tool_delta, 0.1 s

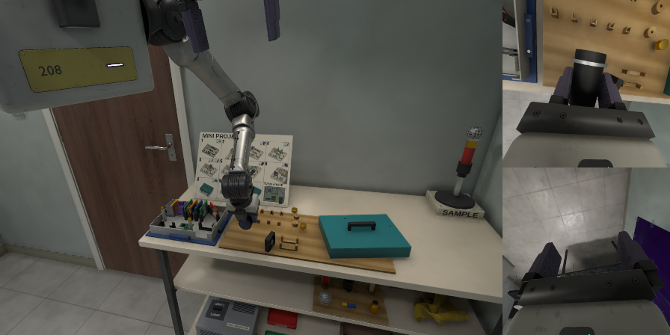R -21 -11 411, 13 99 8, 97 -11 -24, 94. L -31 528 776, 15 89 43, 97 -4 -25, 43. Base. Camera 640, -2 41 91, 100 4 0

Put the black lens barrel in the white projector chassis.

R500500500 L499447496502500501492 B500500500
